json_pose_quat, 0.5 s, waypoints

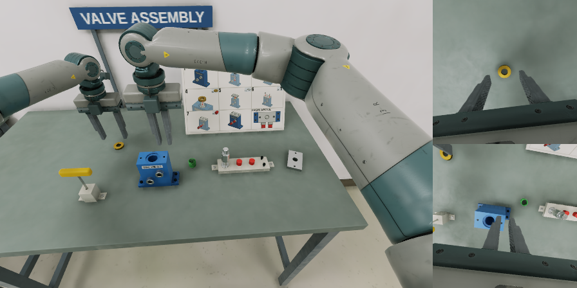R 587 99 164, 0 0 -100, -3 -100 0, 19. L 747 316 61, 0 0 -100, -2 -100 0, 68. Camera 140 -7 559, 72 -7 -69, -10 -99 0
{"right": {"position": [0.587, 0.099, 0.164], "rotation": [0.001, -1.000, 0.013, 0.000], "gripper": 0.019}, "left": {"position": [0.747, 0.316, 0.061], "rotation": [0.000, -1.000, 0.012, 0.000], "gripper": 0.068}}

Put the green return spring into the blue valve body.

{"right": {"position": [0.614, 0.043, 0.126], "rotation": [-0.001, -1.000, 0.013, -0.001], "gripper": 0.056}, "left": {"position": [0.746, 0.316, 0.062]}}
